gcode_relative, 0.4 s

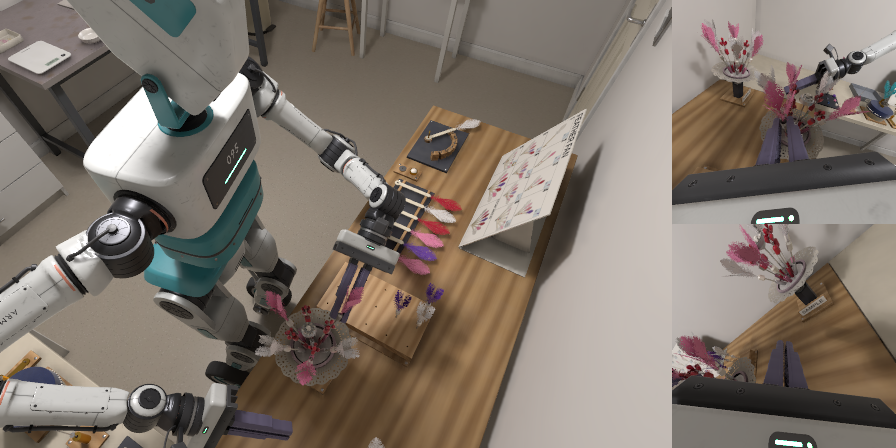R 376 -398 136, 84 20 -50, -30 -59 -75, 4. L 419 -169 208, -15 -88 -45, -94 -2 35, 11. Base. Camera 516 -488 1006, -18 55 -82, 96 29 -1

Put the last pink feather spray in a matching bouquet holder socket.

T1 G91 G1 X0.0 Y0.0 Z0.0 A0.0 B0.0 C0.0 S6.9
T2 G91 G1 X-3.1 Y-3.0 Z-8.3 A0.0 B0.0 C0.0 S8.2
